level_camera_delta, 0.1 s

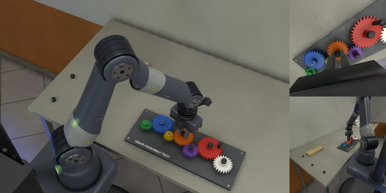R 146 1110 714, 1 100 0, 72 0 -70, 18. Base. Camera 1177, 0 78 62, 100 0 0

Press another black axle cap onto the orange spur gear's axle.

R500498500500500500482 B500500500
